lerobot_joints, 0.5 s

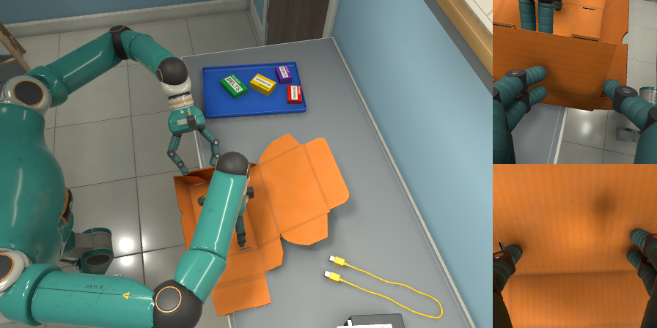R joints 121 53 -78 92 96 -89 -27, 555 -90 18, 2 0 -100, -3 100 0, 110, tips 0 -64 146, 12 63 147, -12 63 147. L joints 91 67 -38 118 -79 65 -103, 487 40 98, 10 -70 -71, -99 -15 0, 58, tips 0 38 145, 12 -37 147, -12 -37 147. Torso joints 311. Base. Camera 466 -568 991, 13 54 -83, 98 -21 1
{"right_j1.pos": 121.4, "right_j2.pos": 53.4, "right_j3.pos": -77.7, "right_j4.pos": 91.6, "right_j5.pos": 96.4, "right_j6.pos": -88.7, "right_j7.pos": -26.8, "right_grip.pos": 87, "right_thumb_x.pos": 0.0, "right_thumb_y.pos": -64.3, "right_thumb_z.pos": 146.1, "right_index_x.pos": 11.5, "right_index_y.pos": 62.9, "right_index_z.pos": 146.7, "right_middle_x.pos": -11.5, "right_middle_y.pos": 62.9, "right_middle_z.pos": 146.7, "left_j1.pos": 91.0, "left_j2.pos": 67.3, "left_j3.pos": -38.4, "left_j4.pos": 117.6, "left_j5.pos": -79.5, "left_j6.pos": 65.4, "left_j7.pos": -102.8, "left_grip.pos": 46, "left_thumb_x.pos": 0.0, "left_thumb_y.pos": 37.8, "left_thumb_z.pos": 145.3, "left_index_x.pos": 11.5, "left_index_y.pos": -36.6, "left_index_z.pos": 146.6, "left_middle_x.pos": -11.5, "left_middle_y.pos": -37.4, "left_middle_z.pos": 147.1, "t1.pos": 311.3, "forward.pos": 0.0, "left.pos": 0.0, "turn_left.pos": 0.0}

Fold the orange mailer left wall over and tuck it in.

{"right_j1.pos": 119.8, "right_j2.pos": 54.0, "right_j3.pos": -78.0, "right_j4.pos": 92.1, "right_j5.pos": 95.8, "right_j6.pos": -87.1, "right_j7.pos": -27.4, "right_grip.pos": 88, "right_thumb_x.pos": 0.0, "right_thumb_y.pos": -66.3, "right_thumb_z.pos": 145.1, "right_index_x.pos": 11.5, "right_index_y.pos": 61.7, "right_index_z.pos": 147.3, "right_middle_x.pos": -11.5, "right_middle_y.pos": 63.5, "right_middle_z.pos": 146.3, "left_j1.pos": 99.6, "left_j2.pos": 59.5, "left_j3.pos": -43.5, "left_j4.pos": 105.6, "left_j5.pos": -77.9, "left_j6.pos": 76.4, "left_j7.pos": -111.1, "left_grip.pos": 47, "left_thumb_x.pos": 0.0, "left_thumb_y.pos": 37.2, "left_thumb_z.pos": 145.3, "left_index_x.pos": 11.5, "left_index_y.pos": -37.6, "left_index_z.pos": 146.9, "left_middle_x.pos": -11.5, "left_middle_y.pos": -37.5, "left_middle_z.pos": 146.1, "t1.pos": 310.7, "forward.pos": 0.0, "left.pos": 0.1, "turn_left.pos": 0.0}
